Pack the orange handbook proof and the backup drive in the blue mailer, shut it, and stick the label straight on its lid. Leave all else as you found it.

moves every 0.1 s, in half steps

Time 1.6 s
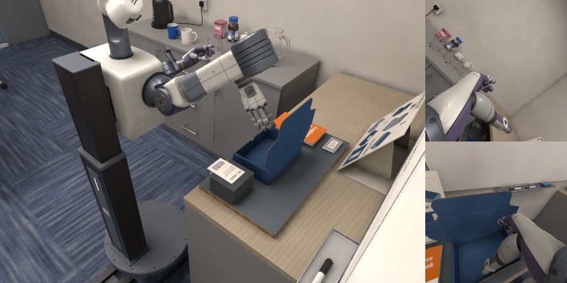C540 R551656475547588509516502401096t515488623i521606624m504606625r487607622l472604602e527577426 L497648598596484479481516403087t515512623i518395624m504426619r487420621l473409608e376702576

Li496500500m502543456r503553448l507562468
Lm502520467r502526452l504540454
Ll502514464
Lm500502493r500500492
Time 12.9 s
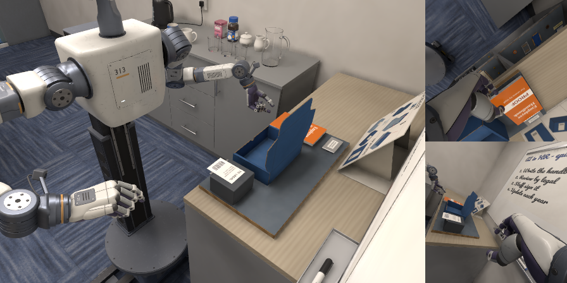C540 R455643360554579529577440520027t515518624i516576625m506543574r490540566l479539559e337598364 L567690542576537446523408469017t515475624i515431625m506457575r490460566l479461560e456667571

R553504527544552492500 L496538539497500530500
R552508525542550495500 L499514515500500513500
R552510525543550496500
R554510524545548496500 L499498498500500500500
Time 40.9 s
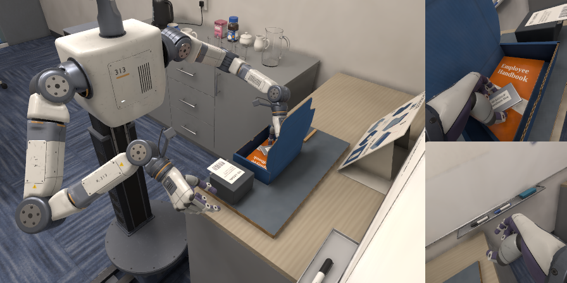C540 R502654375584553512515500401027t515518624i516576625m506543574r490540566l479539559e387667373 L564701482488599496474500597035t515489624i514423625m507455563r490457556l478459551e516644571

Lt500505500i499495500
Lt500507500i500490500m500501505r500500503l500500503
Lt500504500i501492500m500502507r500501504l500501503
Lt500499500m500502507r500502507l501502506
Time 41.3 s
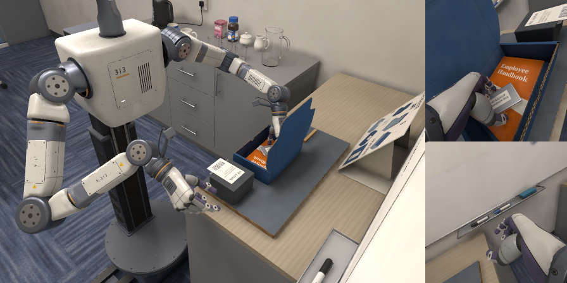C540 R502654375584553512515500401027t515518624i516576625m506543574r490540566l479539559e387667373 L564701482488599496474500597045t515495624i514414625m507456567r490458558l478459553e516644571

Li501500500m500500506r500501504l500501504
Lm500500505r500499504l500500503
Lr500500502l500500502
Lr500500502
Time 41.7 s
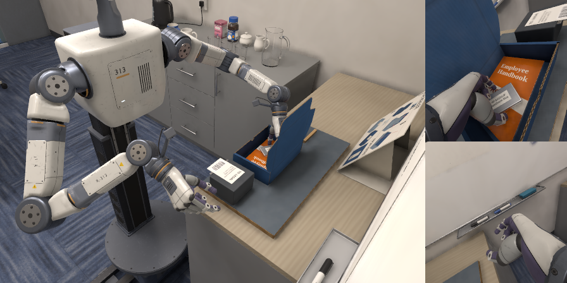C540 R502654375584553512515500401027t515518624i516576625m506543574r490540566l479539559e387667373 L564701482488599496474500597042t515493624i515414625m507457574r490459564l478460558e516644571

hold
Lr500501501l501500501
L499480503497500499500t500498500i501503500r500501501
L497446509491498497500t500493500i501508500m500500498r500501499l501500500
L497418511485498492500t500490500i500505500m499500500r500500501l500501501
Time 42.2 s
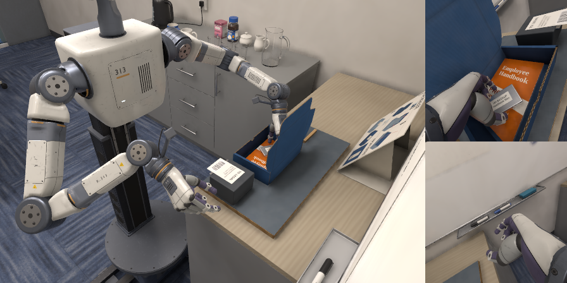C540 R502654375584553512515500401027t515518624i516576625m506543574r490540566l479539559e387667373 L564696482489599494474503596039t515491624i515417625m507457574r490460565l479460559e515642573

L497408511480498490500t500496500i500505500r500500501
L500408506470496487500t500497500i500504500m500500501
L504410505462494485500t500502500i500501500
L507412502454494481500t501488498i501512498m501500499r500500499l500499499
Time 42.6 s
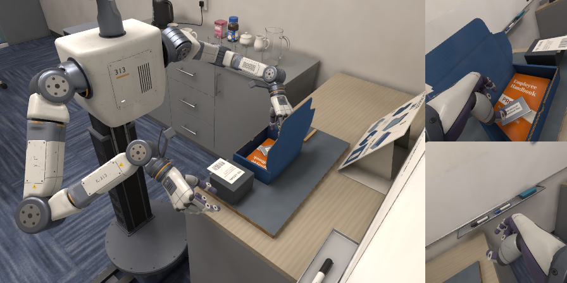C540 R502654375584553512515500401027t515518624i516576625m506543574r490540566l479539559e387667373 L564677483499596474473525593030t515485624i515422625m506457574r490460566l478461560e506643578

L511414501449492479500t500498500i500501500m500500501r500500501l501500500
L512414498444492476500t501489499i501511499m500500499r500500499l501500499
L511414496444492476500t499504501i499495501m500500501r500500501l500500501
L513414494444492476500
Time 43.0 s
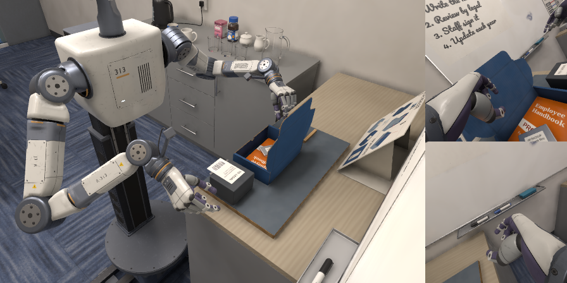C540 R502654375584553512515500401027t515518624i516576625m506543574r490540566l479539559e387667373 L567659482515579441475561575019t516477624i516430625m506457574r490460566l479461559e493659574

L512416492444492476500
L517428488449494479500e483566430
L524442482459496484500
L535462472474496490500
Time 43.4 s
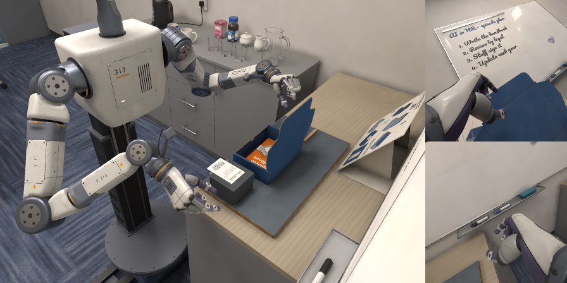C540 R502654375584553512515500401027t515518624i516576625m506543574r490540566l479539559e387667373 L571642479528551419483586548028t515483625i515424625m506457574r490460566l478461560e489672561

L545482462485498494500
L543504463
L529522474496500499500
L511530490493500498500
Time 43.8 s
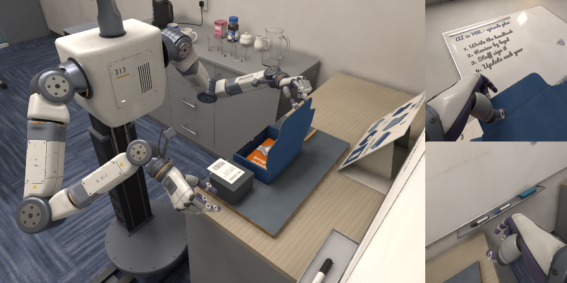C540 R502654375584553512515500401027t515518624i516576625m506543574r490540566l479539559e387667373 L579642472530544416485590542028t515483625i515424625m506457574r490460566l478461560e495675552

L496532501491500497500
L484526509488500495500
L478522516484500495500
L475518519481500494500
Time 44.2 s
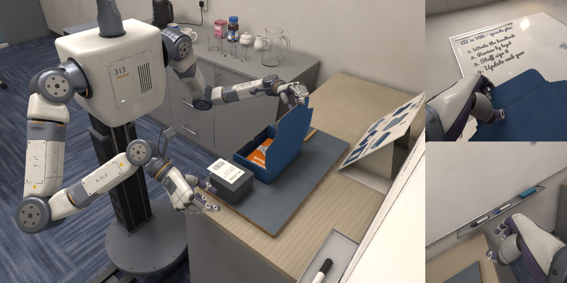C540 R502654375584553512515500401027t515518624i516576625m506543574r490540566l479539559e387667373 L577646473531536412488593533029t515483625i514420626m506457574r490460567l478461560e489680545

L475522519481500494500i501504500r500500499
L476530518484500495500i501506500
L476536518486500496500i501508500e461516477
L480542515489502497500i502512500
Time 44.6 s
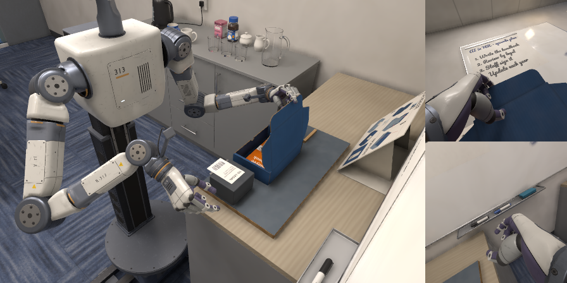C540 R502654375584553512515500401027t515518624i516576625m506543574r490540566l479539559e387667373 L571649477534522409493597521033t515483625i514413625m506457574r490460566l478461560e480685539

L485550511491502499500i502516500
L492558507496502499500i502521500
L498564501498500501500i501528500
L505568496i502536500
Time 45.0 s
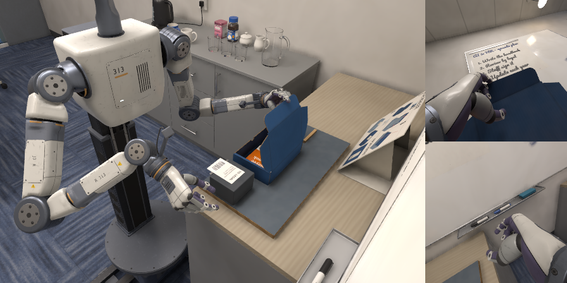C540 R501654375584552512515500401027t515518624i516576625m506543574r490540566l479539559e387667373 L567656480534515407496599515038t515483625i515404624m506457574r490460566l478461560e475687535

L510564492i502539498
L507536496i503533496
L500512500i503534495
L497480505505502503500i502521495
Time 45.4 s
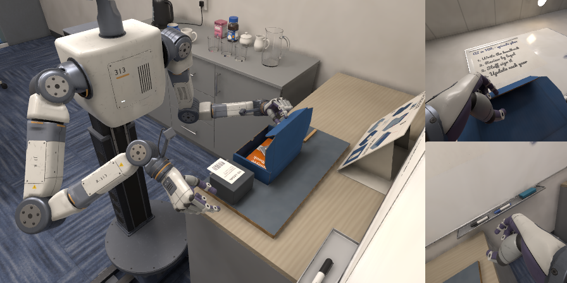C540 R502654375584553512515500401027t515518624i516576625m506543574r490540566l479539559e387667373 L568663479534516407495599515022t515483625i516435624m507457574r490460566l478461560e474688532

L496448508508500504500i501511496e502488537
L495426510512500505500i500503499
L487418513514500504500i500496501
L487434513511500503500i499491502
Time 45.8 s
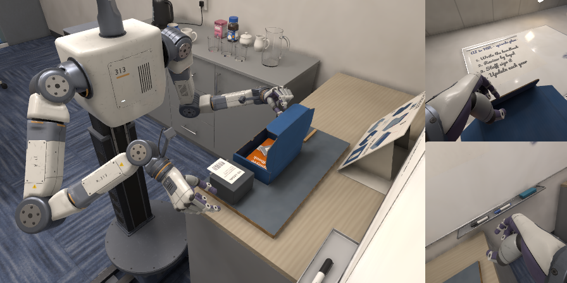C540 R502654375584553512515500401027t515518624i516576625m506543574r490540566l479539559e387667373 L567651481533523408492597522018t515483625i517443622m507457574r490460566l478461560e475685541

L492466507505500503500i499486503
Li498485503
Li499488502
hold
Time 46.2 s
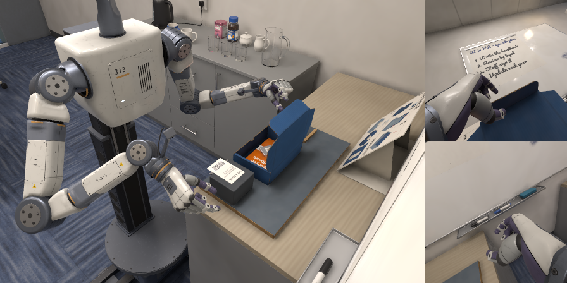C540 R502654375584553512515500401027t515518624i516576625m506543574r490540566l479539559e387667373 L566646482533526409491597524026t515483625i515427625m507457575r490460566l478461560e475684544

hold
B500500506
B500500520
B500500536
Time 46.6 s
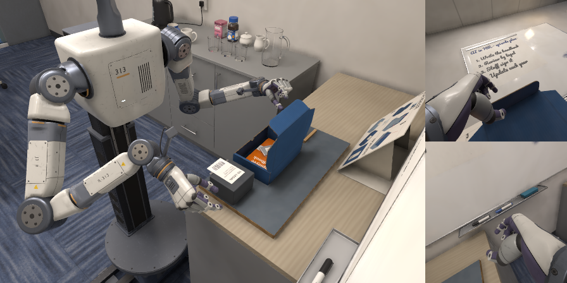C540 R505654377584553514517500401027t515518624i516576625m506543574r490540566l479539559e390667372 L566646486535526410491597524028t515483625i515424625m507457575r490460566l478461560e474684546

B500500550
B500500560
B500500568
B500500570
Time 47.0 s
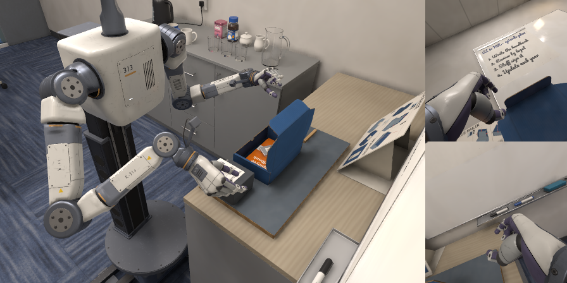C540 R520654391581553526531500405027t515518624i516576625m506543574r490540566l479539559e410667370 L564646508548526416487597522028t515483625i515424625m507457575r490460566l478461560e462684555

B500500568
B500500563
B500500553
B500500540
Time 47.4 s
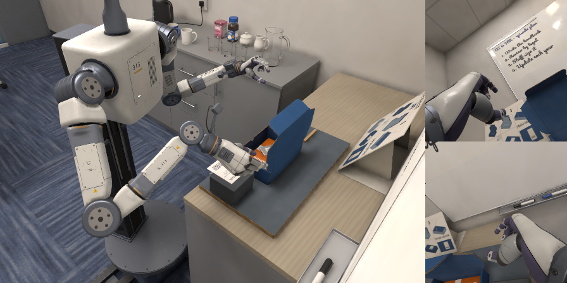C540 R536654414574553542549500413027t515518624i516576625m506543574r490540566l479539559e431667371 L556647537563526427483597519028t515483625i515424625m507457575r490460566l478461560e448684563

B500500525
B500500510
hold
hold
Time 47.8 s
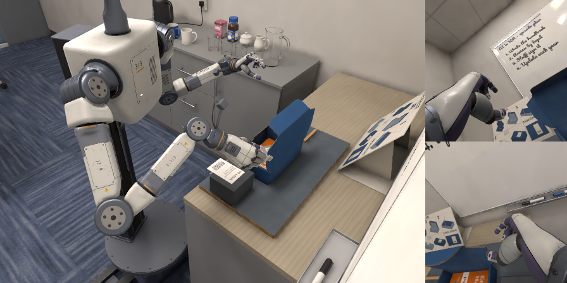C540 R540654422571553547555500416027t515518624i516576625m506543574r490540566l479539559e436667371 L552646546568526431482597518028t515483625i515424625m507457575r490460566l478461560e444684564

hold
hold
Rt500498500i500502500 L503502495501498502500i500499500
R503502501t500490500i500510500 L516516472506492511500t500510500i500490500
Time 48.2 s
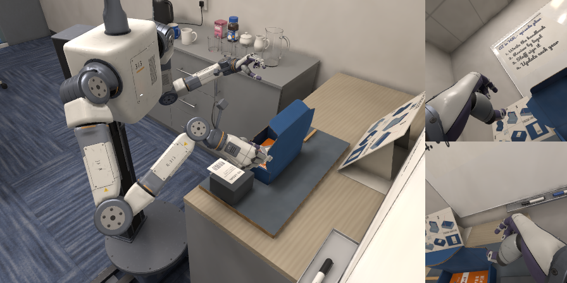C540 R540654422571553546555500416028t515517624i516577625m506543574r490540566l479539559e436667371 L553647545568527432481596518028t515483625i515424625m507457575r490460566l478461560e444684564

L534532443513484519500
R505502503 L549540429515478527500
R505504503 L555538431514478529500i500497500
R506504504 L553530443511482526500
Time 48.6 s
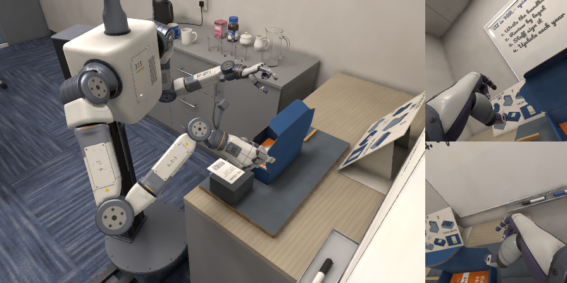C540 R541655422571553546555500416042t515508624i515586625m506543574r490540566l479539559e437668372 L563655532570546445460589523042t515493625i515414625m507457575r490460566l478461560e444682567

R506504504 L552522454507486523500
R505502503 L551514462503488522500
R505502503 L556510465502490525500e563494507
R505502503 L577508460499492536500e597514456
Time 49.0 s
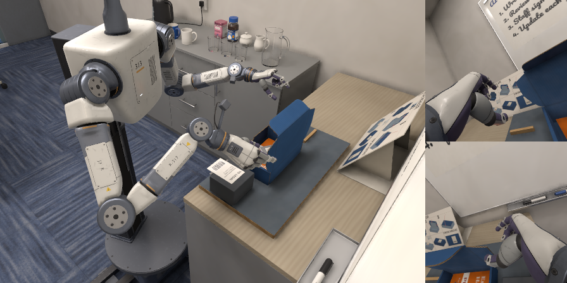C540 R542655423571553546555500416042t515508624i515586625m506543574r490540566l479539559e438668373 L574659524565559451444580522043t515493625i515414625m507457575r490460566l478461560e454678575

R505504503 L601504454493494549500e634512427
R507504502500498500500 L615498454486500559500e659486438
R507504502 L611492460481508563500e659456459
R505504503 L594488465478516562500e644438472
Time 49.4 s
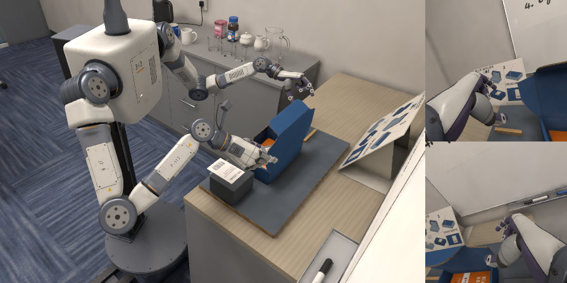C540 R543656423571553547555500417042t515508624i515586625m506543574r490540566l479539559e438668373 L595659514535574442417553517043t515493625i515414625m507457575r490460566l478461560e484676563

R503504503 L573486466475520559500
R503504503 L551490464476524554500
R503502503 L539492460476524550500
L527496460479524545500
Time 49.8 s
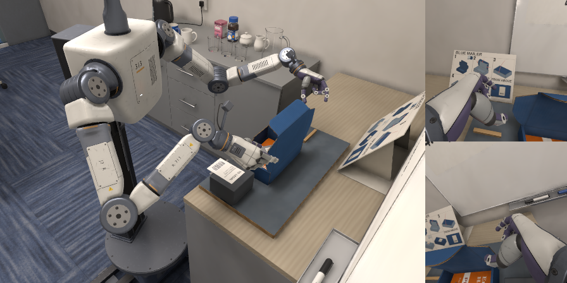C540 R544657424571553547556500417042t515508624i515586625m506543574r490540566l479539559e439668374 L604657507500570429406525524043t515493625i515414625m507457575r490460566l478461560e506662557

L520498458480526542500
L511502456481526538500
L505504458481522533500
L501504472490514522500
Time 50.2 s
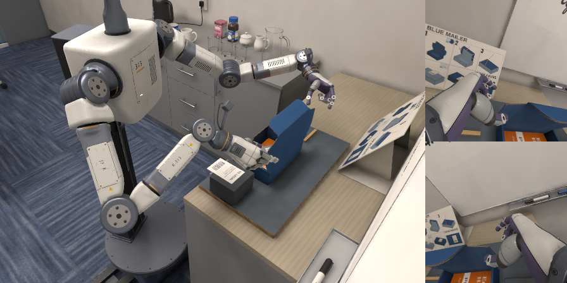C540 R544657424571553547555500417042t515508624i515586625m506543574r490540566l479539559e439669374 L605657497467554422409502540043t515493625i515414625m507457575r490460566l478461560e519650548

hold
L500500500500500500500
hold
hold
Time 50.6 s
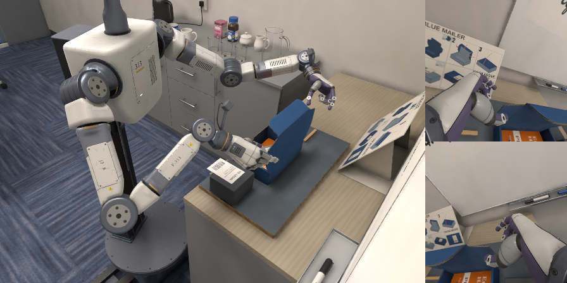C540 R544657424571553547556500417042t515508624i515586625m506543574r490540566l479539559e439668374 L605657496465553423409501541043t515493625i515414625m507457575r490460566l478461560e520649547

R524512515500488500500 L489510474500512500500
R548522531499474498500 L477520449500524500500
R559526540498470501500 L470524434500528500500
R555524539500474500500e537484503 L469524438500526500500
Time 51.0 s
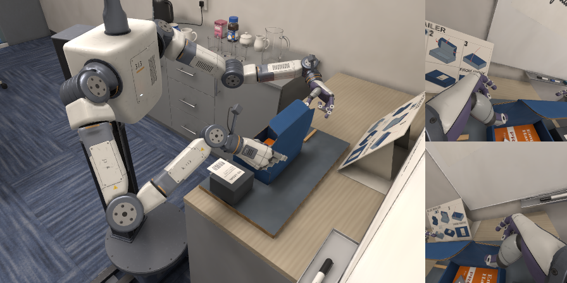C540 R553661431562553557568499427042t515508624i515586625m506543574r490540566l479539559e443667375 L600661487454553429416501555043t515493625i515414625m507457575r490460566l478461560e522647542

R549520541500478500500e539488508 L469520445500520500500
R541516535e533496517 L471516455500512500500
R526510523500510500500 L480514471500490500500
R512506511500534500500 L494508487500468500500
